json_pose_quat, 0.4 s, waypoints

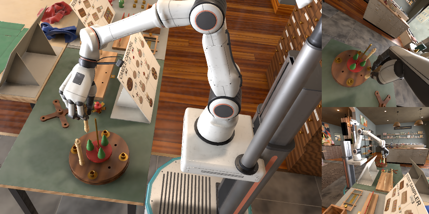R 579 63 196, -1 -3 -100, 31 95 -3, 2, tips 23 58 176, 30 82 176, 5 80 172, -14 57 93, -31 56 85. Base. Camera 286 770 1059, 1 -68 -74, -99 -10 9
{"arm": {"position": [0.579, 0.063, 0.196], "rotation": [0.002, -0.155, -0.988, 0.016], "gripper": 0.002, "thumb": [0.023, 0.058, 0.176], "index": [0.030, 0.082, 0.176], "middle": [0.005, 0.080, 0.172], "ring": [-0.014, 0.057, 0.093], "little": [-0.031, 0.056, 0.085]}, "base": [0.000, 0.000, 0.000]}

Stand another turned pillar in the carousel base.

{"arm": {"position": [0.570, 0.078, 0.167], "rotation": [0.014, -0.129, -0.992, 0.008], "gripper": 0.000, "thumb": [0.022, 0.067, 0.173], "index": [0.030, 0.078, 0.174], "middle": [0.006, 0.076, 0.170], "little": [-0.030, 0.055, 0.084]}}
